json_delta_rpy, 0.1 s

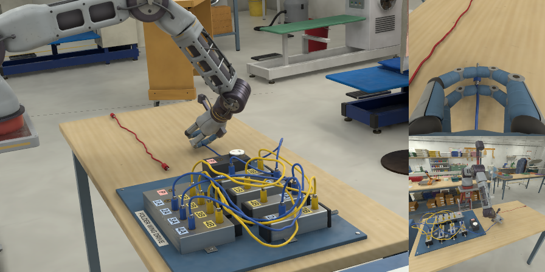R 770 186 18, -26 68 -68, 93 36 0, 0, tips 18 -5 131, 18 4 132, -18 8 130, -18 -8 130. Base. Camera 151 -1615 661, 32 89 -31, 93 -36 -7

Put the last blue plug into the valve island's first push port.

{"arm": {"position": {"x": -0.9, "y": -8.7, "z": 18.9}, "rotation": {"roll": -0.5, "pitch": -0.2, "yaw": -0.3}, "index": {"index_x": 0.0, "index_y": -0.8, "index_z": -1.8}, "middle": {"middle_x": 0.0, "middle_y": -1.1, "middle_z": -1.6}, "ring": {"ring_x": 0.0, "ring_y": 0.9, "ring_z": -1.8}}}
